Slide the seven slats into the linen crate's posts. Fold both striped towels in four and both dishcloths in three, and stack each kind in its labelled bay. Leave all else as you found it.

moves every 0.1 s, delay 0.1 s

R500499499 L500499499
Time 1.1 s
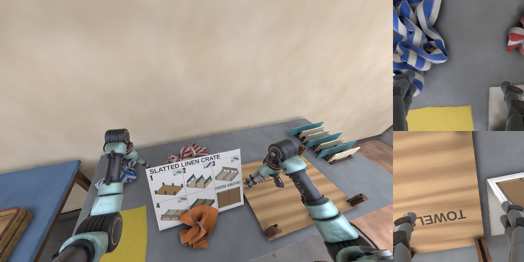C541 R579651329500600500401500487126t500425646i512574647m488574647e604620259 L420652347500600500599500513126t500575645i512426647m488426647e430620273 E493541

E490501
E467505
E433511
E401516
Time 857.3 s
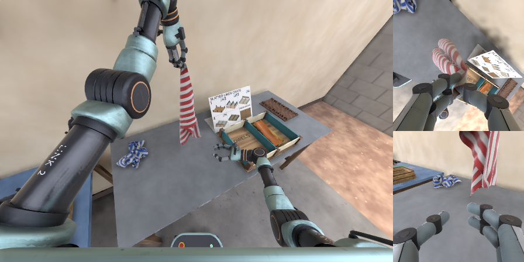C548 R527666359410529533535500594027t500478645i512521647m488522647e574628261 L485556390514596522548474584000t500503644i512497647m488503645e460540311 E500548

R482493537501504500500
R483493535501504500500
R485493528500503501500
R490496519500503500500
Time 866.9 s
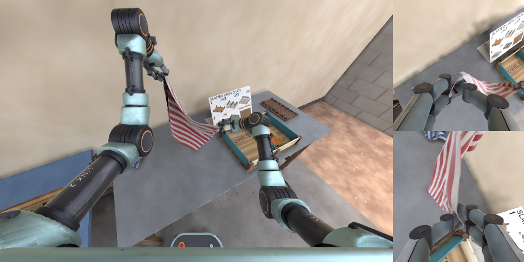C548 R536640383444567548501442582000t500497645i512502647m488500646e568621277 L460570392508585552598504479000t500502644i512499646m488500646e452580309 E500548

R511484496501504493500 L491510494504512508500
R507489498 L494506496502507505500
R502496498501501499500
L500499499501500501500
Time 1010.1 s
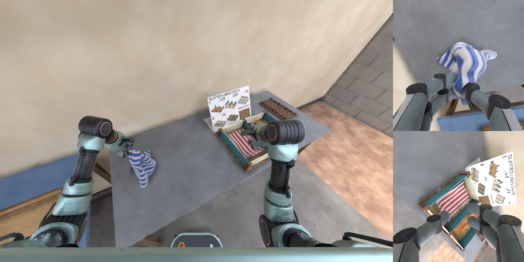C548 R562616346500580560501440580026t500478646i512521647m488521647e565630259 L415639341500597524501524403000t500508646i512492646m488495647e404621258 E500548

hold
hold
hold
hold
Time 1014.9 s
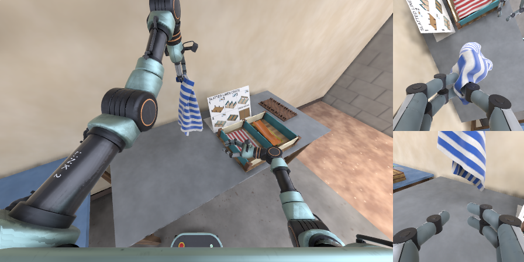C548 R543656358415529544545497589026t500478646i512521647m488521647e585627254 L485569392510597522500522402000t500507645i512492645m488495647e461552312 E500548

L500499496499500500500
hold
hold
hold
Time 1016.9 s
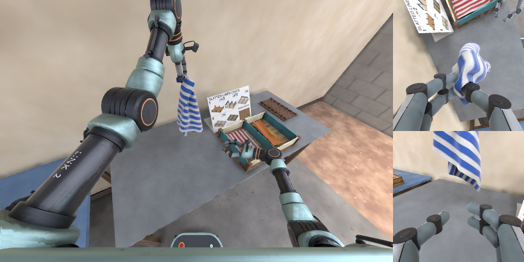C548 R543656358415528545547499588026t500478646i512521647m488521647e585628253 L485569391510597521500521402000t500507645i512492645m488495647e462551312 E500548

hold
hold
hold
hold
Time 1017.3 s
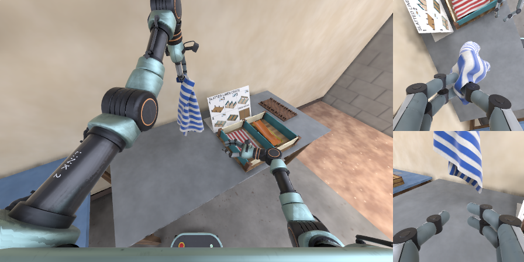C548 R543656358415528545547500588026t500478646i512521647m488521647e585628253 L485569391510597521500521402000t500507645i512492645m488495647e462551312 E500548

hold
hold
hold
hold
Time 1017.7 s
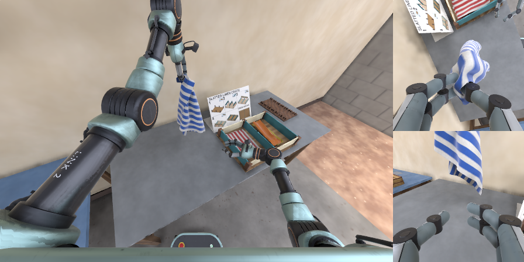C548 R543656358415528545547500588026t500478646i512521647m488521647e585628253 L485569391510597521500521402000t500507645i512492645m488495647e462551312 E500548

hold
hold
hold
hold
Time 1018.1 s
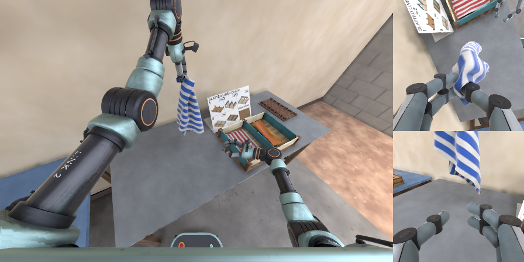C548 R543656358415528545547500588026t500478646i512521647m488521647e585628253 L485569391510597521500521402000t500507645i512492645m488495647e462551312 E500548

hold
hold
hold
hold
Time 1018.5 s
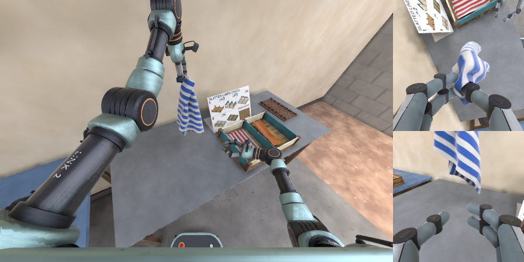C548 R543656358415528545547500588026t500478646i512521647m488521647e585628253 L485569391510597521500521402000t500507645i512492645m488495647e462551312 E500548

hold
hold
hold
hold
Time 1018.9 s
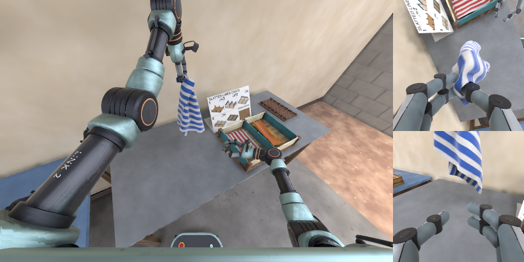C548 R543656358415528545547500588026t500478646i512521647m488521647e585628253 L485569391510597521500521402000t500507645i512492645m488495647e462551312 E500548

hold
hold
hold
hold
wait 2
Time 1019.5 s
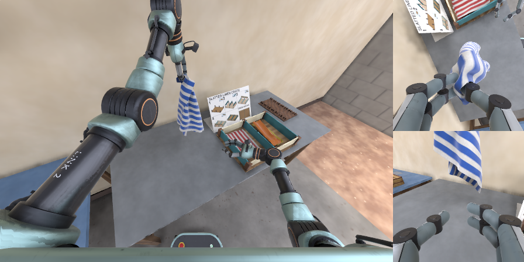C548 R543656358415528545547500588026t500478646i512521647m488521647e585628253 L485569391510597521500521402000t500507645i512492645m488495647e462551312 E500548

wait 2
R499499500500500501500 L499497498501501500500
R497499501500501501500 L499495498501502500500
R495499503501502501500 L499493498501504500500
R494499504501502501500 L498490498501505501500
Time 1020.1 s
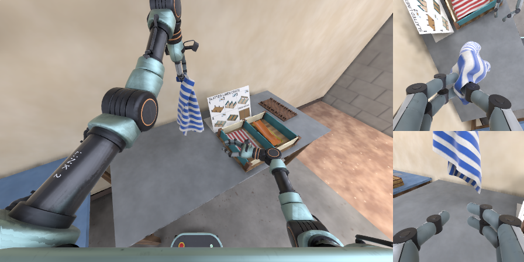C548 R542656359415527546548500588026t500478646i512521647m488521647e584628254 L485568391511597521498522402000t500507645i512492645m488495647e461551312 E500548

R494498506501503502500 L497488497502507501500
R493498507501503502500 L497486497502508501500
R492498507502503502500 L497485497502508501500
R491498507502503502500 L498485497502508502500
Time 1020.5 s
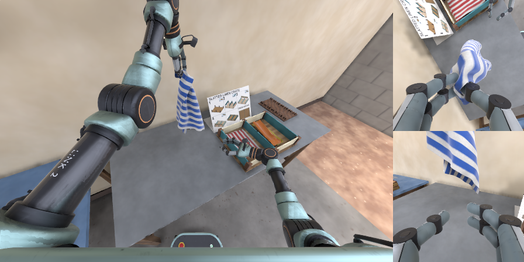C548 R540655362416524550551500586026t500478646i512521647m488521647e582628254 L484563391512597523488524404000t500507645i512492645m488496647e461549312 E500548

R492498507502504502500 L498486497502509502500
R492498508501504503500 L498485498502509501500m500523487
R492498507501503503500 L497485498502508501500
R492498507502503502500 L497485497502508501500
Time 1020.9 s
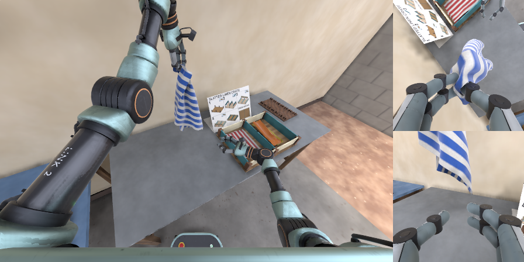C548 R537655365418520554555500584026t500478646i512521647m488521647e578629255 L483558390512596524477526406000t500507645i512493645m488496647e460545312 E500548

R492498507502504502500 L497485497502508501500
R492498507501504502500 L498486497502508501500
R493498506501503502500 L498487498502508501500
R494498505501502502500 L498489498502507501500
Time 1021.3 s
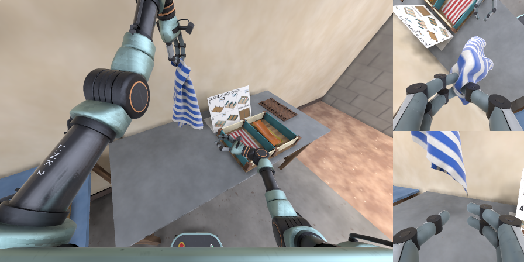C548 R533654369421516559559500580026t500478646i512521647m488521647e575629257 L483551390514596525464528411000t500507645i512493645m488496647e459540311 E500548

R495499504501502501500 L498492498501505501500
R497498502 L499494498
R498499500 L499496498501501500500
hold
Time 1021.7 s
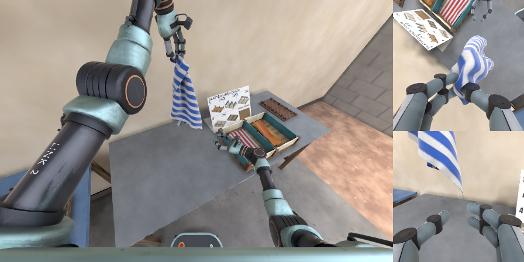C548 R532654371422514560561500579026t500478646i512521647m488521647e573630257 L482548390514596525458529414000t500507645i512493645m488496647e458537311 E500548

hold
hold
R500499499
hold
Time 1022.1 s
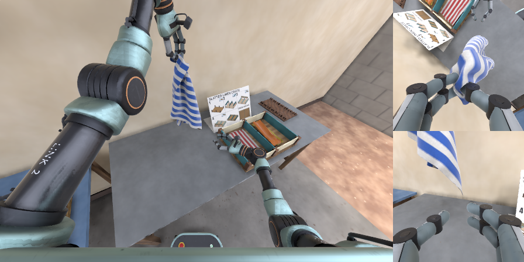C548 R531654371422514561561500579026t500478646i512521647m488521647e572630258 L482548390514595526458530414000t500507645i512493645m488496647e458538311 E500548

hold
hold
hold
hold
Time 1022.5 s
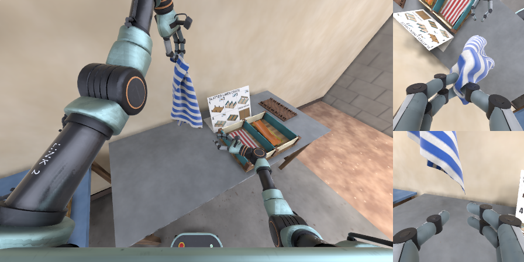C548 R531654371422514560561500579026t500478646i512521647m488521647e572630258 L482548390514595526458530414000t500507645i512493645m488496647e458538311 E500548

hold
hold
hold
hold
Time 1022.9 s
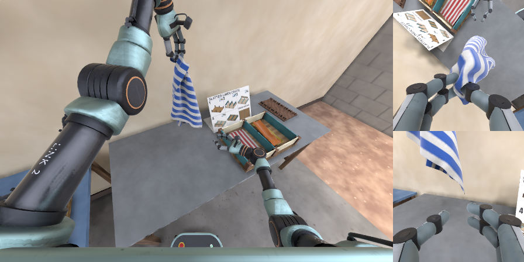C548 R531654371422514560561500579026t500478646i512521647m488521647e572629258 L482548390514595526458530414000t500507645i512493645m488496647e458538311 E500548

hold
R498497500501501501500 L500497498
R496496502502501502500 L500495498
R494493504503501503500 L500491497501500501500
R492491505504502504500 L499489496502500501500
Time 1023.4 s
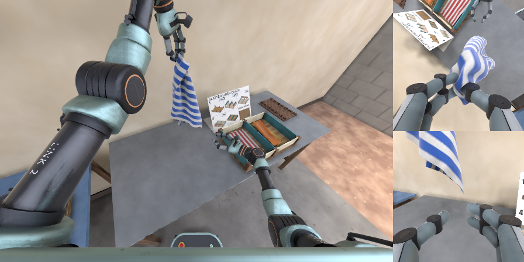C548 R530653372422512561562500579026t500478646i512521647m488521647e572630258 L482547390514595526458530414000t500507645i512493645m488496647e458537311 E500548

R490489507505502506500 L500485496502500501500
R489488508505502506500 L500484496502500501500
R488487509506502506500 L500482495502500501500
R488487508506503507500 L500483495502500500500
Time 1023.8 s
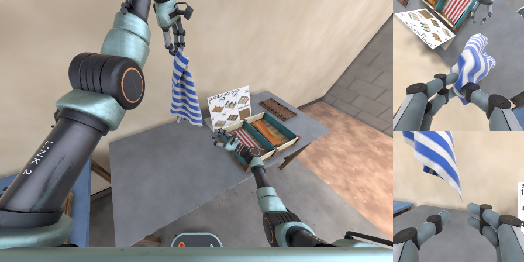C548 R526648375423501564564500577026t500478646i512521647m488521647e568629260 L482541389512595529458531415000t500507645i512493645m488496647e459533310 E500548

R487487509506503507500 L500482496503500500500
R487487508506502506500 L499483496503499501500
R488487509506502506500 L500482496
R488487509506503507500 L500483496502500501500
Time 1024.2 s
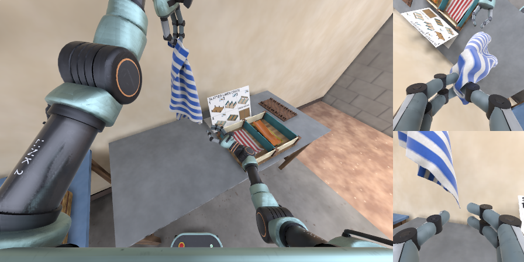C548 R521642380426488566567499574026t500478646i512521647m488521647e563628263 L482534388511594532458534416000t500507645i512493645m488496647e459528308 E500548

R489488507505503506500 L500484495
R491490506504502505500 L500487496502500500500
R493493504503501503500 L499490497502500500500
R495495502502501502500 L499494497
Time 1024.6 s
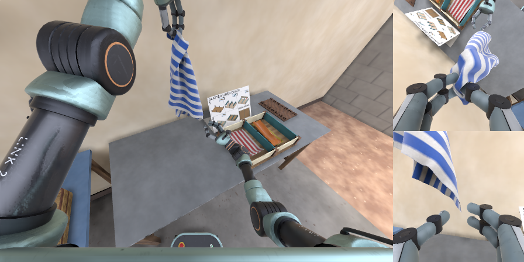C548 R517638383430477568569500572026t500478646i512521647m488521647e559627267 L483528387511593535458536417000t500507645i512493645m488496647e459522306 E500548

R498496501 L500497498
R499498500501500501500 L500498498
R500499499
R500500498500500500500
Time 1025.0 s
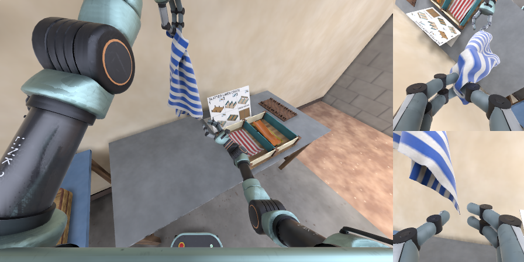C548 R516637384431475567570500572026t500478646i512521647m488521647e558626269 L482527387511593535458536417000t500507645i512493645m488496647e459521305 E500548

hold
hold
R500499499
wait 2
R497499501
R494498503
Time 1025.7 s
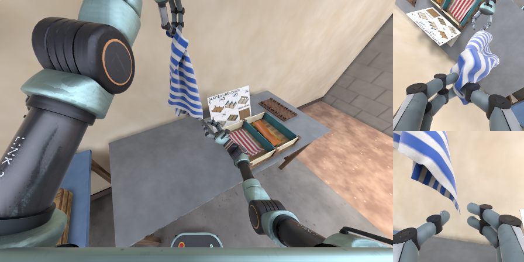C548 R516637384431475568570500572026t500478646i512521647m488521647e558626269 L482527387511593535458536417000t500507645i512493645m488496647e459521305 E500548

R490497506
R488495508
R486495510
R486495510
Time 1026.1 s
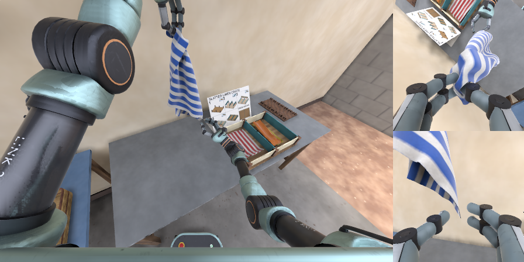C548 R513636387431475568570500572026t500478646i512521647m488521647e556625272 L482527387511593535458536417000t500507645i512493645m488496647e459521305 E500548

R486495510
R488495509
R491496508
R493496505
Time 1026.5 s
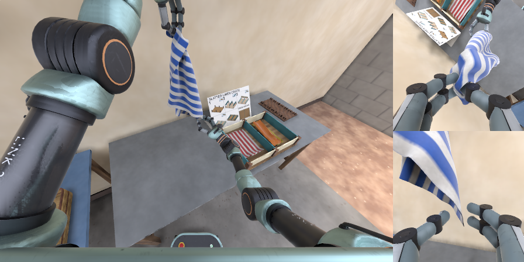C548 R506634392431475568570500572026t500478646i512521647m488521647e553621277 L482527387511593535458536417000t500507645i512493645m488496647e459521305 E500548

R496498502
hold
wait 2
Rt500505500i500494500m500495500
hold
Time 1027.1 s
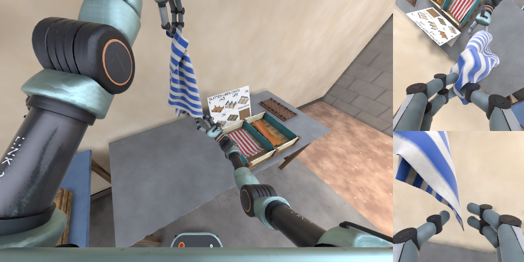C548 R505634393431475568570500572026t500478646i512521647m488521647e552620279 L482527387511593535458536417000t500507645i512493645m488496647e459521305 E500548

Rt500505500i500494500m500495500
Rt500505500i500493499m500494500
Rt500505500i500494499m500495500
Rt500505500i500494500m500494500
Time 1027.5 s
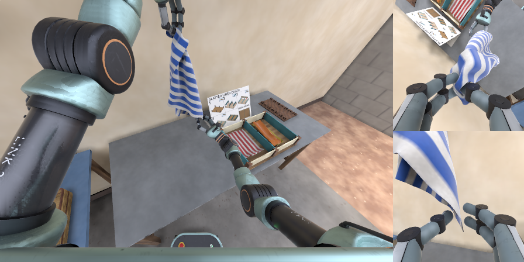C548 R505634393431475568570500572014t500484646i512514647m488515647e552620279 L482527387511593535458536417000t500507645i512493645m488496647e459521305 E500548

Rt500505500i500495500m500494500
Rt500505500i500495500m500494500
Rt500505500i500494500m500494500
Rt500505500i500495500m500494500
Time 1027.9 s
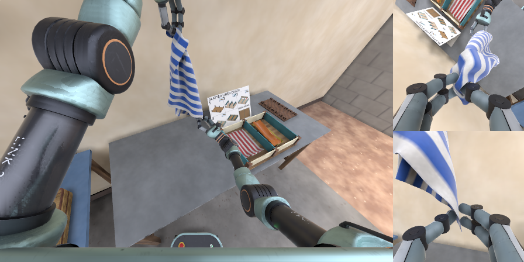C548 R505634393431475568570500572001t500490646i512508647m488508647e552620279 L482527387511593535458536417000t500507645i512493645m488496647e459521305 E500548

Rt500506499i500494499m500493499
Rt500503499i500497499m500497499
Rt500514493i500488494m500488494
Rt500525486i500480489m500480489
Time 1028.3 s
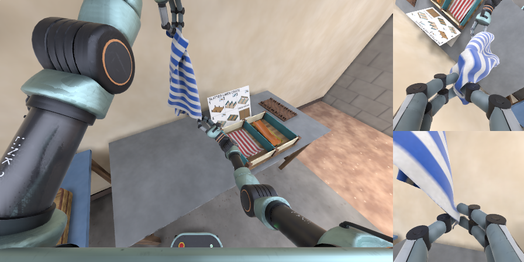C548 R505634393431475568570500572000t500491647i512506648m488506648e552620279 L482527387511593535458536417000t500507645i512493645m488496647e459521305 E500548

Rt500531479i500474485m500474485
Rt500531480
hold
Rm500476486
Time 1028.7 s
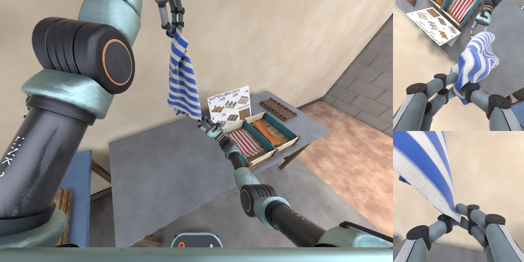C548 R505634393431475568570500572000t500493646i512503647m488504647e552620279 L482527387511593535458536417000t500507645i512493645m488496647e459521305 E500548

hold
hold
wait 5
R501498498501499498500 L499499499501500500500
R503498498502498495500 L499499500502499500500
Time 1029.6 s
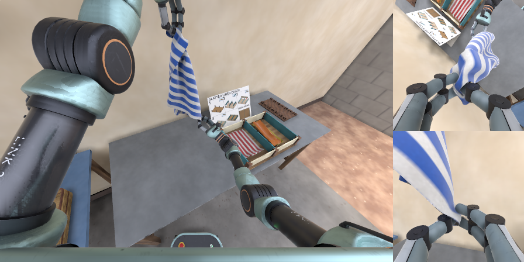C548 R505634393431475568570500572000t500493646i512503647m488504647e552620279 L482527387511593535458536417000t500507645i512493645m488496647e459521305 E500548

R505498497503497492500 L497500502502499499500
R506497497503496489500 L497501503502499499500
R508495496504495486500 L495501505503498499500
R509492496505494484500 L494501505504498498500
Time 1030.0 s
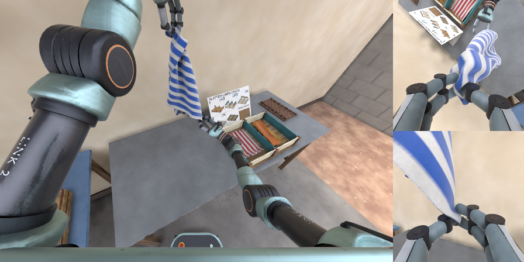C548 R507633392426481564566490574000t500493646i512503647m488504647e554620279 L481527388511592538459539417000t500507645i512493645m488496647e459523306 E500548

R510490496506493483500 L493503505505498498500
R509488497506493483500 L492504505505498498500
R509487497506493483500 L491504505504498499500
R510486497505494483500 L491504504504498499500
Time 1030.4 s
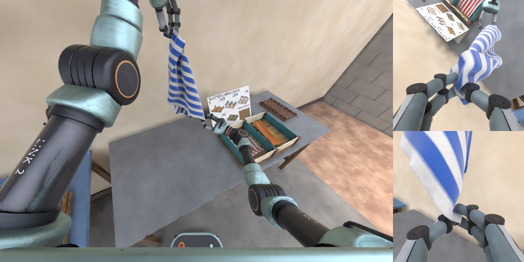C548 R510630391417495556554469578000t500494645i512502646m488504647e559620280 L479528391512589544463545419000t500507645i512493645m488496647e458531309 E500548

R510483498506494482500t500529481i500478487 L491505503504498498500
R510482499506493482500 L490506502504498498500
R510481499505493483500 L489506503504498498500
R510481500505493483500 L489507503504498498500
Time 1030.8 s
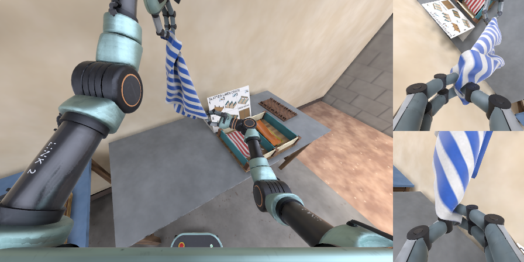C548 R514624390413513548537451579000t500494645i512502646m488504647e563618283 L475530394513586549466550421000t500507645i512493645m488496647e456538311 E500548

R510479500506493483500 L489507503505498498500
R509478500506493483500 L489507502505498499500
R510478500505494483500 L489507502504498499500
R509477501505495483500 L488507501504497498500
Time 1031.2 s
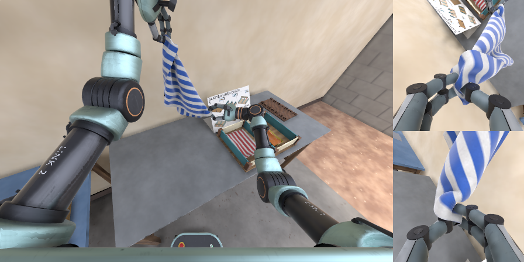C548 R519617390414530541515438577000t500494645i512501646m488504647e566613288 L470534395513582555470556423000t500507645i512493645m488496647e454546313 E500548

R509476501502500483500 L487509500503496497500
R508473502499506484500 L485510500503496497500
R509469502497510485500 L482511498502496497500
R510465502496512485500 L480513497502495496500
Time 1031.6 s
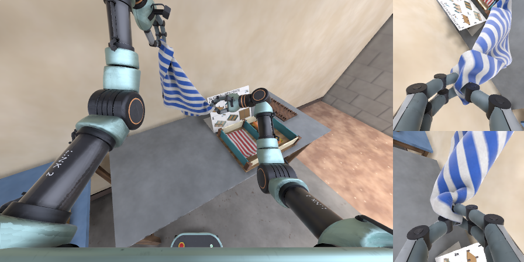C548 R523607391424549542500434575000t500494645i512501646m488503646e566608293 L465537397514579560476561425000t500507645i512493645m488496647e451554313 E500548

R510460502496512485500 L478515496502495496500
R510459503497512486500 L477516495502496496500
R509462503497510487500 L479514495502496497500
R508466502497509489500 L481513495502496498500
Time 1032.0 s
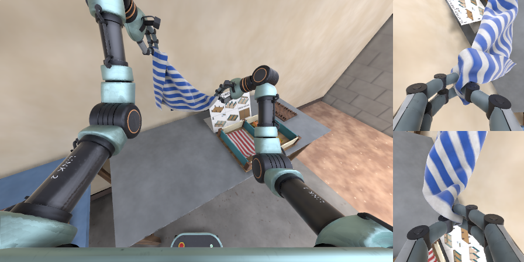C548 R528592393444565551499438579000t500494645i512501646m488503646e561601299 L456543396514576563484564425000t500507645i512493645m488496647e446564313 E500548

R506475501498507492500 L487509496501497498500
R504484500499504494500 L491506497
R502491500
R501496499500501499500 L499500498
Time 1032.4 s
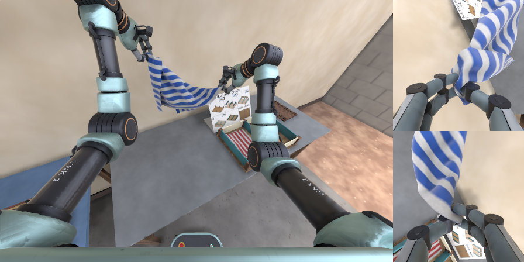C548 R531582394457573554500441581000t500494645i512501646m488503646e557592305 L450548395513575565489566426000t500507645i512493645m488496647e442570313 E500548

hold
L500499498501500500500
R500500499 L500499498
hold
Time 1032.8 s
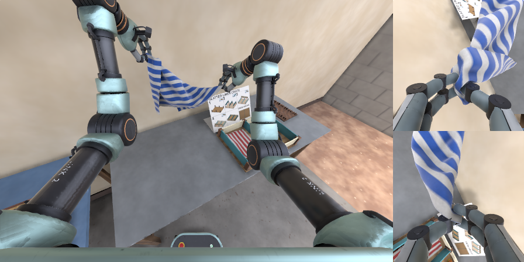C548 R531581395459574554500441581000t500494645i512501646m488503646e556592305 L450548394513575565489566426000t500507645i512493645m488496647e442571312 E500548

hold
Lt500476484i500517491m500518489
Lt500492494i500504497m500503496
Lt500511500i500490501m500487500
